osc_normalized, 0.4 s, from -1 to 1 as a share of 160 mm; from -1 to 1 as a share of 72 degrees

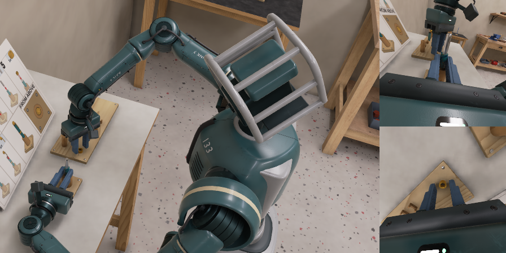R 504 -95 915, -1 0 -100, 49 87 -1, 29. L 489 45 950, 1 -100 0, -100 -1 0, 14. Base. Camera 112 881 2048, 6 -73 -68, -95 -24 18

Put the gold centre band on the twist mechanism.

[-0.001, -0.001, -0.044, 0.000, 0.000, 0.000, 0.48, 0.000, 0.000, 0.000, 0.000, 0.000, 0.000, 1.00, 0.000, 0.000, 0.000]
